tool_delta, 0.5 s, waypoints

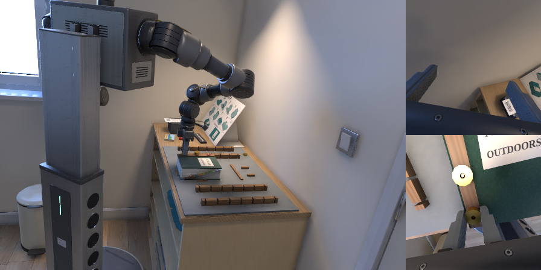R -20 558 1332, 0 100 0, 23 0 -97, 23. L -436 218 1810, 19 49 85, 98 -2 -21, 110. Base. Camera 652, 4 33 94, 99 -12 0

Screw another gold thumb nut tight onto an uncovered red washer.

R500500500500500635477 L500500500 B500500500
